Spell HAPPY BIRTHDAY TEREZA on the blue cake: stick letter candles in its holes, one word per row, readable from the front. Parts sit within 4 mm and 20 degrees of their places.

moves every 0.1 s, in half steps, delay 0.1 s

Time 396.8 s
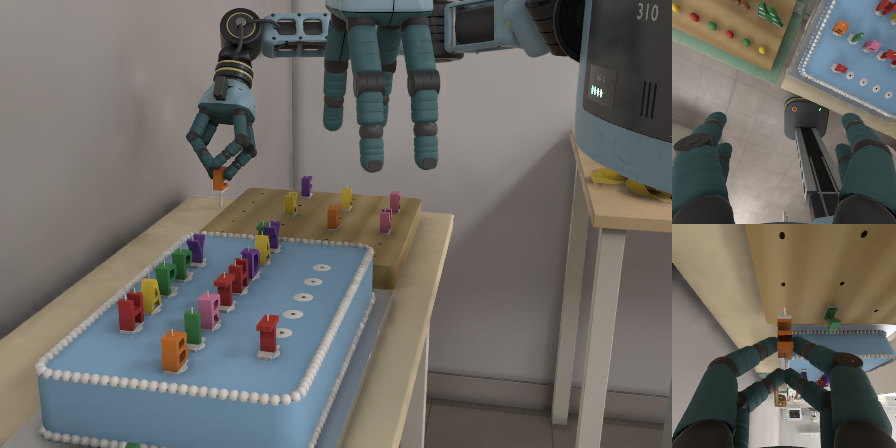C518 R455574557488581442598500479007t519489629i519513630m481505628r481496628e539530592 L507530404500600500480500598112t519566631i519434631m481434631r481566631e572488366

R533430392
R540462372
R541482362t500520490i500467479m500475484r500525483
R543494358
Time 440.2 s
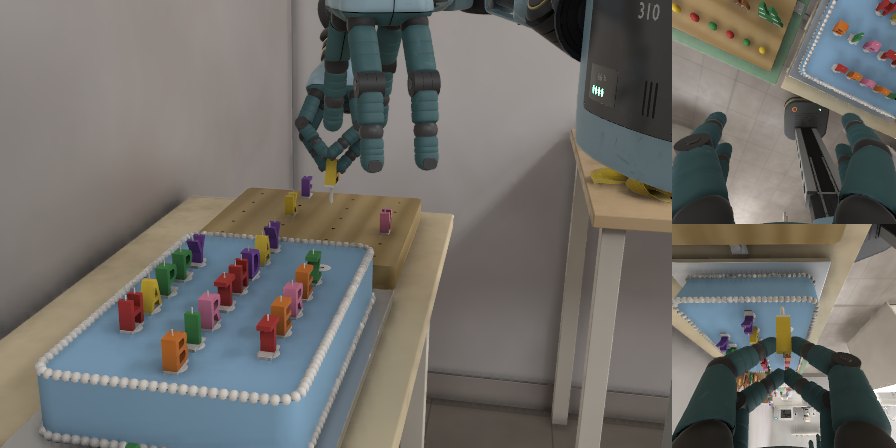C518 R498563516489581443598499480007t519488629i519511631m481505627r481495627e560511603 L507530404500600500480500598112t519566631i519434631m481434631r481566631e572488366

R490506373
R494518392
R497530413
R502536445
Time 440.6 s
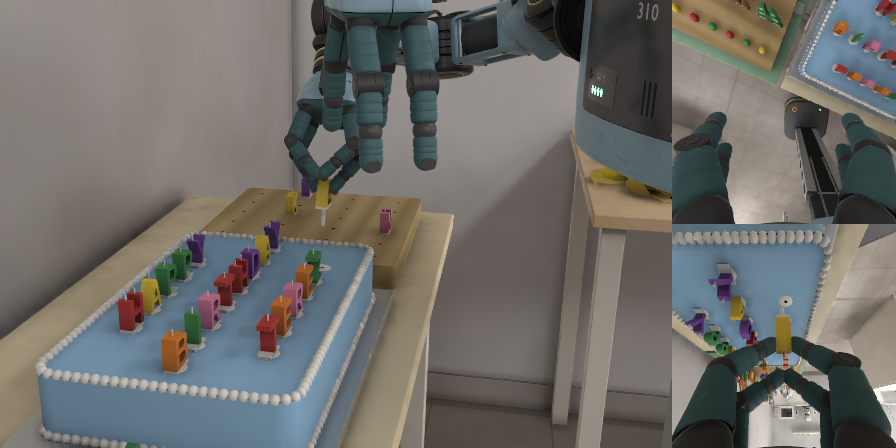C518 R495565497488581443598500480007t519488629i519511631m481505627r481495627e543536593 L506530404500600500480500598112t519566631i519434631m481434631r481566631e572488366

R502536473
R502524492
hold
R503504501
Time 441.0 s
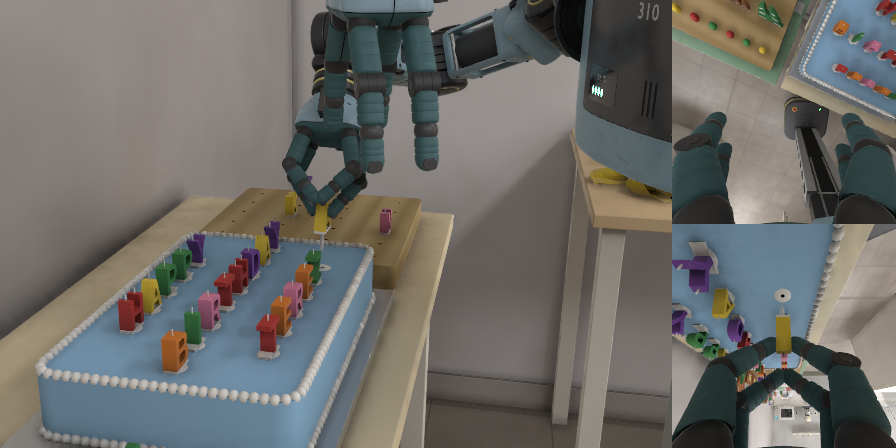C518 R495570491488581442598500480007t519488629i519511631m481505627r481495627e539542588 L507530404500600500480500598112t519566631i519434631m481434631r481566631e572488366

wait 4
Rt500523488m500473481
R501500502
hold
hold
hold
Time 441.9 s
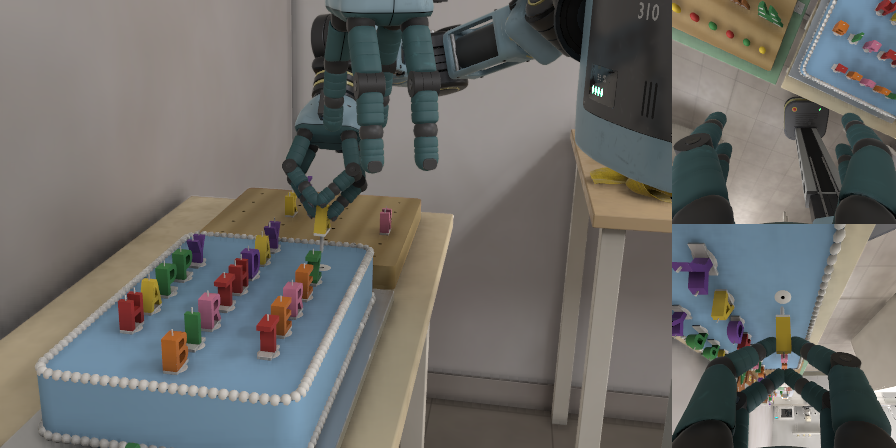C518 R495570492488581442598500480007t519488630i519511631m481505627r481495627e539542588 L507530404500600500480500598112t519566631i519434631m481434631r481566631e572488366

R504512502
R505526501
R505530497
R503526493
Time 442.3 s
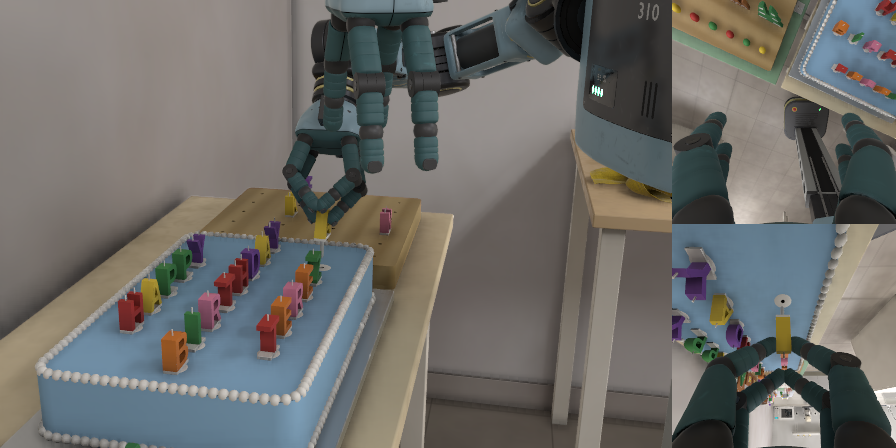C518 R495573492488581442598500480007t519488630i519511631m481505627r481495627e540542588 L507530404500600500480500598112t519566631i519434631m481434631r481566631e572488366

R501520495
R502516499
R502512503
hold
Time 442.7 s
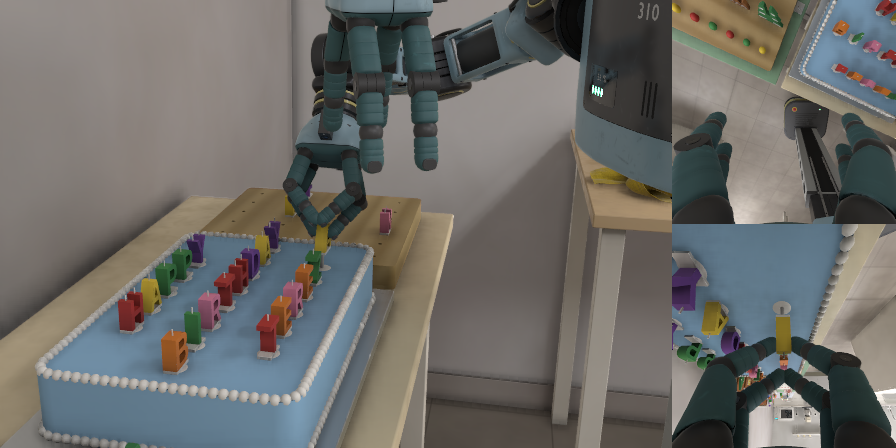C518 R495576491488581442598500480007t519488630i519511631m481505627r481495627e540544588 L507530404500600500480500598112t519566631i519434631m481434631r481566631e572488366

hold
hold
hold
R502514499
R502528499
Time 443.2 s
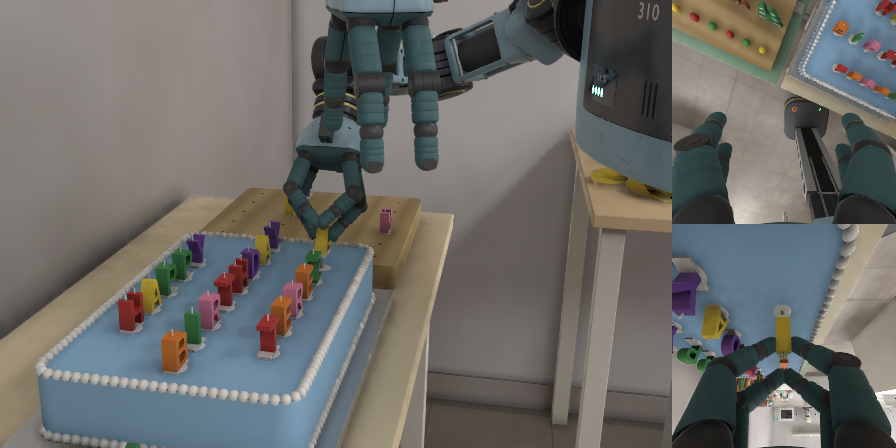C518 R495577491488581442598500480007t519488630i519511631m481505627r481495627e541544588 L507530404500600500480500598112t519566631i519434631m481434631r481566631e572488366

R503534501
R503528501t500517492i500470481m500479486r500521486
R503514501t500506498i500489495m500492496r500508496
R502502499t500499500i500501500m500501500r500499500
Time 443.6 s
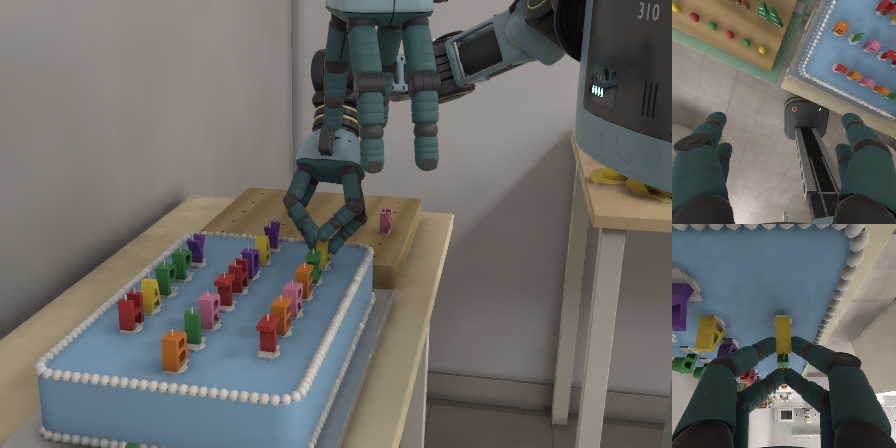C518 R495581491488581442598500480007t519488630i519511631m481505627r481495627e541545588 L507530404500600500480500598112t519566631i519434631m481434631r481566631e572488366

Rt500497500i500503500m500503500r500497500
R502496499t500497500i500504500m500504500r500496500
R503478501
R503454501t500495500i500507500m500507501r500493501
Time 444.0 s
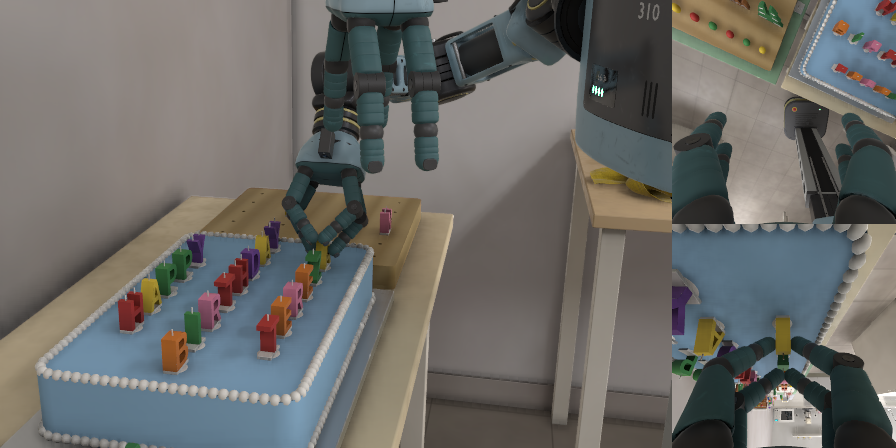C518 R495582491488581442598500480013t518485630i519514631m481508628r481492628e541545588 L507530404500600500480500598112t519566631i519434631m481434631r481566631e572488366

R497426507t500482501i500518501m500521503r500479503
R488406514t500471501i500529500m500533503r500466503e480468502
R468408536t500463501i500537500m500542503r500458503
R449422558t500466500i500537499m500538501r500462501
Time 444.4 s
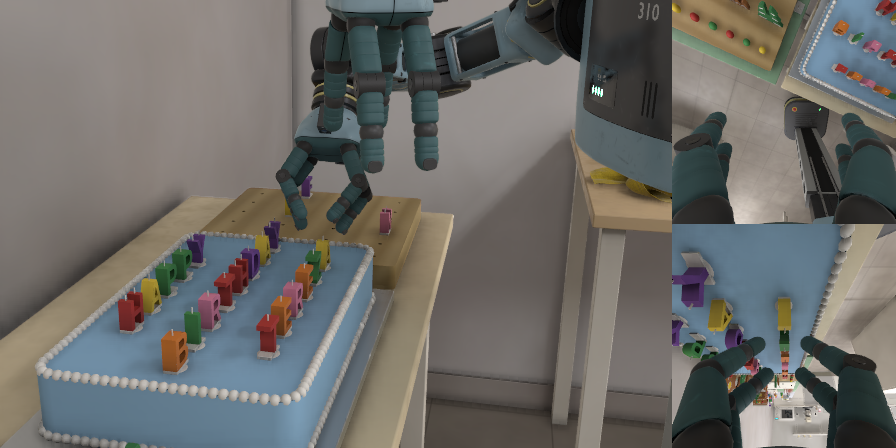C518 R495572492488581442598500479044t518468631i519529632m481525631r481475631e540542588 L507530404500600500480500598112t519566631i519434631m481434631r481566631e572488366

R431444576i500526499m500528499r500472499
R426460583t500489499
R429472580r500492499
R437478570
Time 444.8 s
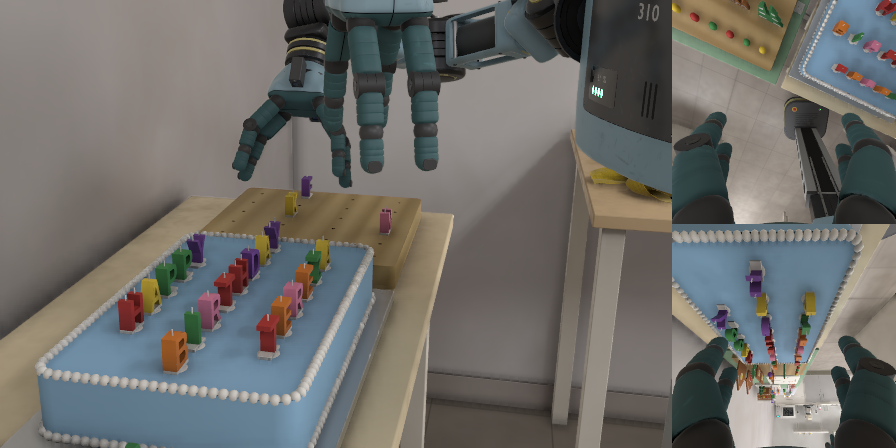C518 R485561503488581442598500480111t518435631i519564631m481563632r481438632e539537591 L507530404500600500480500598112t519566631i519434631m481434631r481566631e572488366

R451484555
R462488541m500501500
R478492525
hold
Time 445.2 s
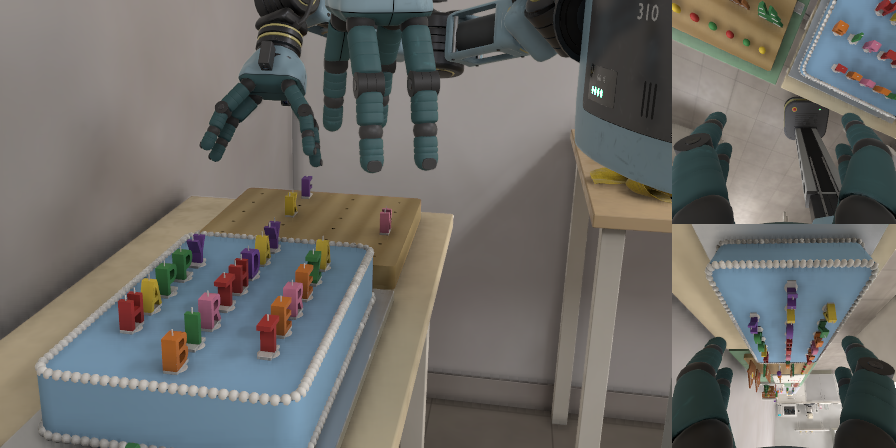C518 R476558513488581442598500480111t518434631i519566631m481565631r481434631e539535591 L507530404500600500480500598112t519566631i519434631m481434631r481566631e572488366

hold
R503498501
hold
hold
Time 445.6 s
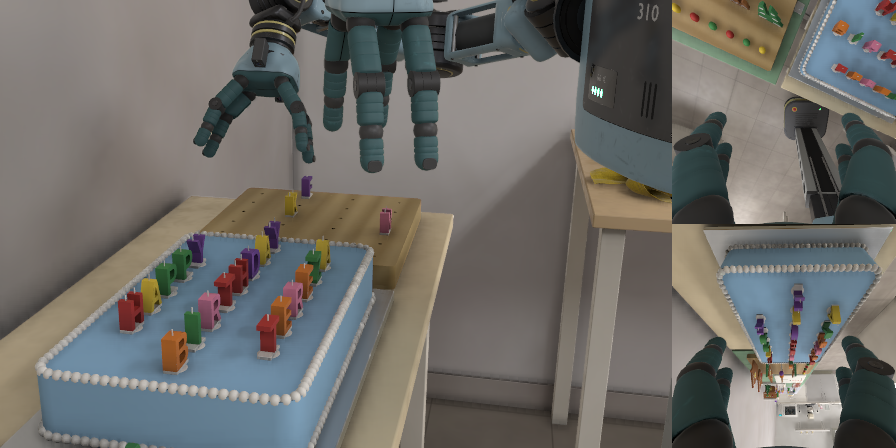C518 R474558515488581442598500480111t518434631i519566631m481566631r481434631e539535591 L507530404500600500480500598112t519566631i519434631m481434631r481566631e572488366

hold
hold
hold
hold
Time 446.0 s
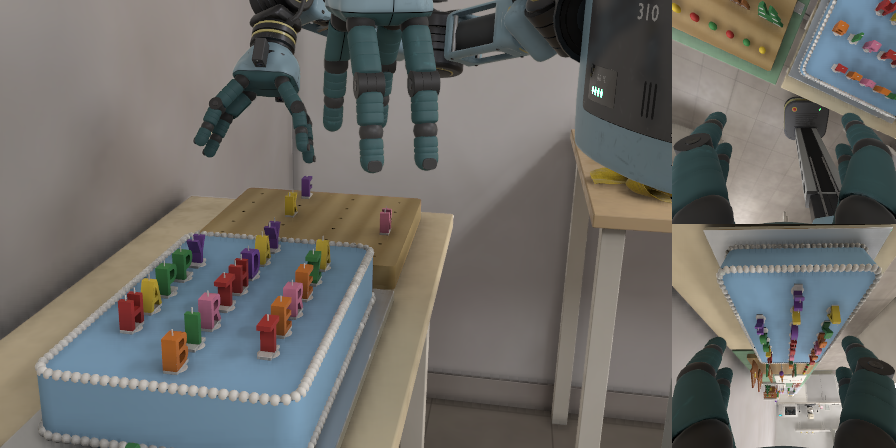C518 R474558515488581442598500480111t518434631i519566631m481566631r481434631e539535591 L507530404500600500480500598112t519566631i519434631m481434631r481566631e572488366

hold
hold
hold
hold
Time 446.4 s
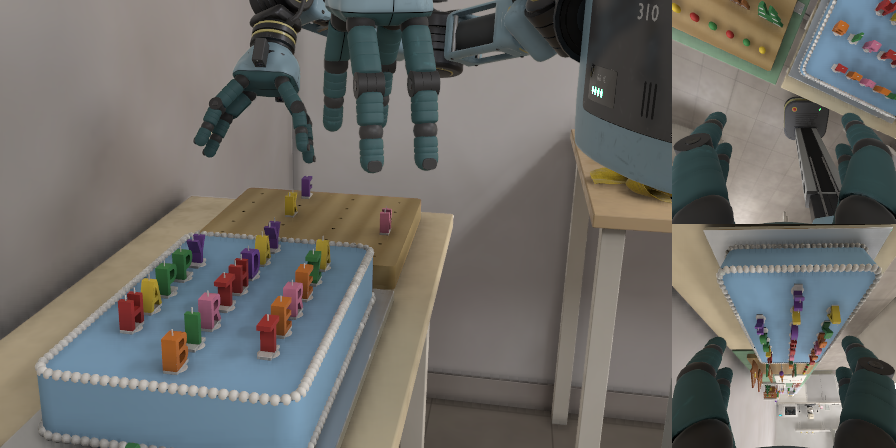C518 R474558515488581442598500480111t518434631i519566631m481566631r481434631e539535591 L507530404500600500480500598112t519566631i519434631m481434631r481566631e572488366

done
